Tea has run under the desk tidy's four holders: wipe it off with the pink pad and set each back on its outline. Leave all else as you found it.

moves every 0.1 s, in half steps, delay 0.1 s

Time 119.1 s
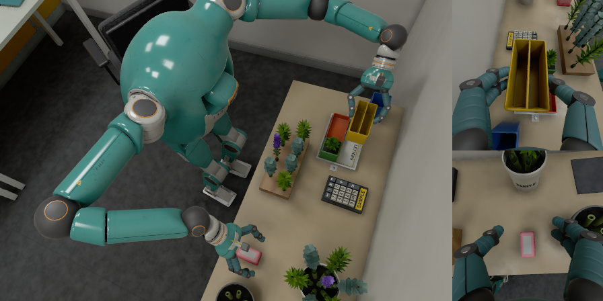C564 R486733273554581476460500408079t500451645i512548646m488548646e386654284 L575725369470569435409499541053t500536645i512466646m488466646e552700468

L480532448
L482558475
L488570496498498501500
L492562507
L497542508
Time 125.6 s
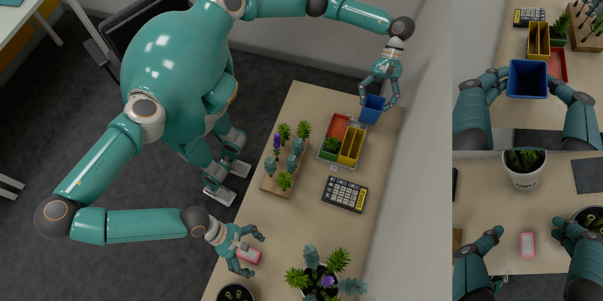C564 R486733273554581476460500408079t500451645i512548646m488548646e386654284 L584735387472570435408500540053t500535645i512465646m488465646e549702479

L464498469
L482500486
L494500496
L500500500
hold
L500500500
L495508498
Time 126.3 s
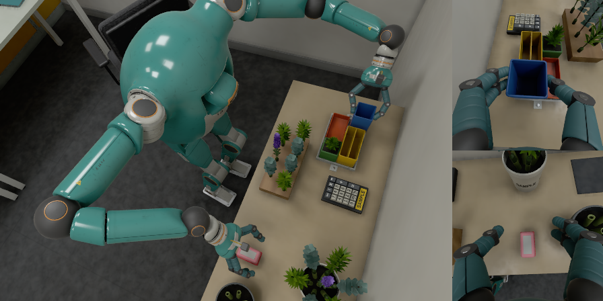C564 R486733273554581476460500408079t500451645i512548646m488548646e386654284 L579735383472570435408500540053t500535645i512465647m488465647e549703478

L492518495
L492522497
L495520498
L497520499
L500518500t500487497i500510498m500510498
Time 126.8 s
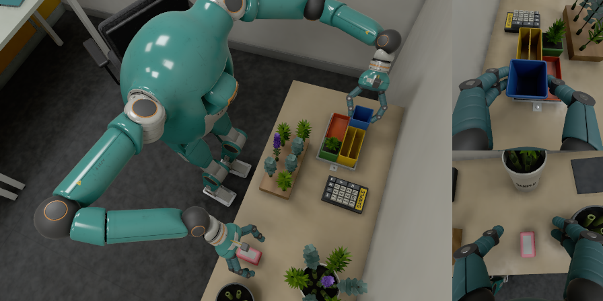C564 R486733273554581476460500408079t500451645i512548646m488548646e386654284 L577739382472570435408500540053t500535645i512465647m488465647e548706479

L501512502t500496500i500504500m500504500
L500506500t500501500i500499500m500499500
Lt500502500i500498500m500498500
Lt500503500i500497500m500497500
Lt500503500i500496500m500496500
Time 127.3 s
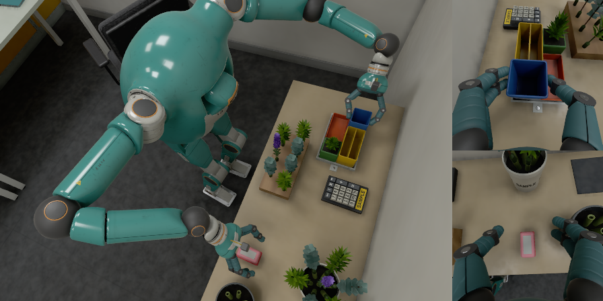C564 R486733273554581476460500408079t500451645i512548646m488548646e386654284 L577741382472570435408500540058t500538645i512463647m488463647e547707478

Lt500509500i500491500m500491500
hold
hold
Lt500502500
L501498502t500503500i500497500m500497500
L502482506
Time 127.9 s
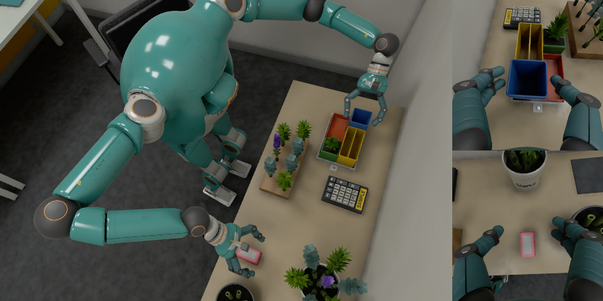C564 R486733273554581476460500408079t500451645i512548646m488548646e386654284 L577741382472570435408500540075t500547645i512454647m488454647e548707479

L502464512
L504444528
L502434544
L500434556
L497444559
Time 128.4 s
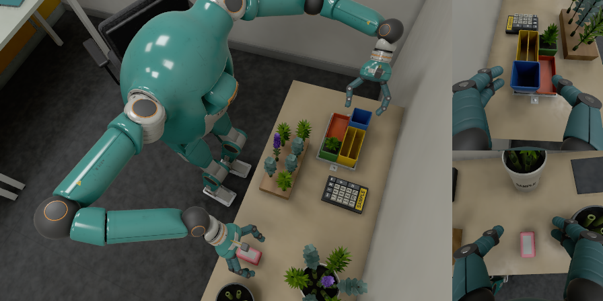C564 R486733273554581476460500408079t500451645i512548646m488548646e386654284 L578728390472570435408500540080t500549645i512452647m488452647e548700486

L497458548
L497472531
L499488515
hold
hold
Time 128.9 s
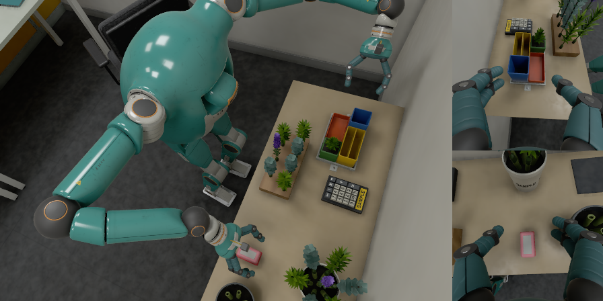C564 R486733273554581476460500408079t500451645i512548646m488548646e386654284 L578720399472570435408500540080t500549645i512452647m488452647e546696492

hold
hold
hold
hold
hold
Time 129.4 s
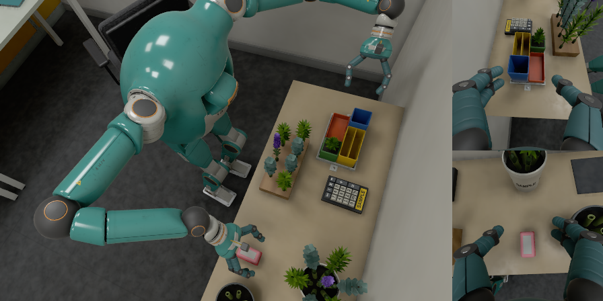C564 R486733273554581476460500408079t500451645i512548646m488548646e386654284 L578720399472570435408500540080t500549645i512452647m488452647e546696492

hold
hold
hold
hold
hold
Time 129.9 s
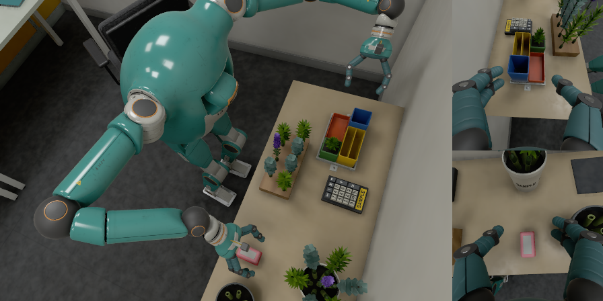C564 R486733273554581476460500408079t500451645i512548646m488548646e386654284 L578720399472570435408500540080t500549645i512452647m488452647e546696492

done
